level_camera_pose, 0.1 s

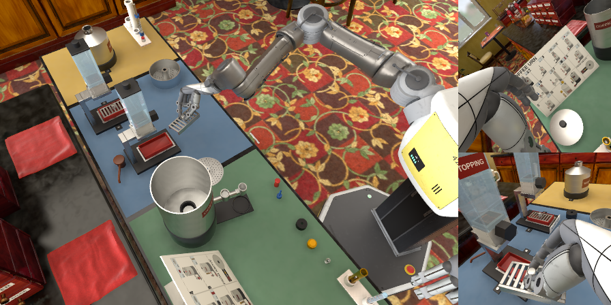R -162 897 714, -36 75 -55, -76 11 64, 1, tips 17 39 133, 17 64 134, 7 48 68, -11 46 60. L 394 633 122, 0 100 0, 93 1 36, 77, tips 11 -5 134, 26 -97 136, 7 -98 135, -11 -43 71. Base. Camera 1076, 0 85 53, 100 0 0
R460724428464575445424511564001t500500500i500500500m500500500r500500500 L599658280500600500593501536077t500500500i500500500m500500500r500500500 B500500500

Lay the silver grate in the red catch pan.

R452734432457575451434511574000t500517494i503483494 L599658280500600500593500536077m500501500
